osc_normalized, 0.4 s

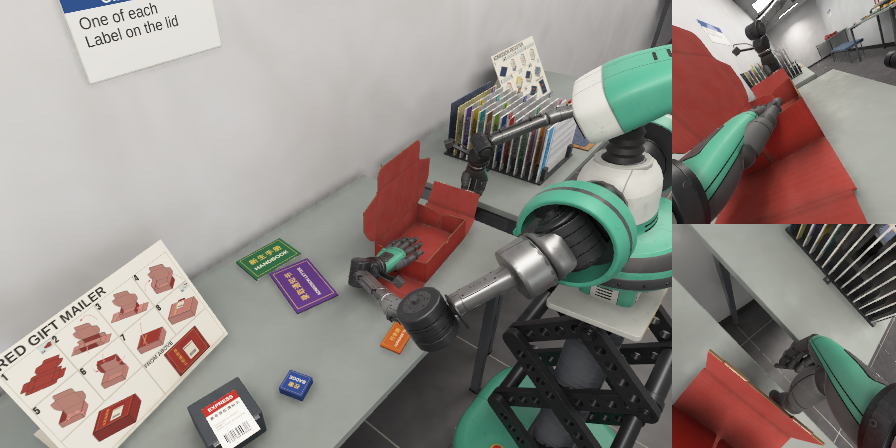R 504 -244 57, 3 39 -92, 27 -89 -37, 43, tips 15 18 124, 21 76 126, 4 76 125, -12 77 122, -28 79 110. L 456 135 6, -8 -47 -88, -15 88 -46, 27, tips 52 -105 74, 26 -141 100, 5 -153 102, -18 -145 97, -40 -124 84. Base. Camera -134 970 930, 58 -56 -59, -72 -69 -6

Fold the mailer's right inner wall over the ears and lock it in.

[-0.016, 0.146, 0.092, 0.117, 0.025, 0.013, 0.10, 0.000, 0.000, 0.000, 0.000, 0.000, 0.000, 0.000, 0.000, 0.000, 0.000, 0.000, 0.000, 0.000, 0.000, 0.000, 0.000, 0.000, 0.000, 0.000, 0.000, 0.000, 0.41, 0.000, 0.000, 0.000, 0.000, 0.000, 0.000, 0.000, 0.000, 0.000, 0.000, 0.000, 0.000, 0.004, 0.007, 0.006, 0.000, 0.000, 0.000]
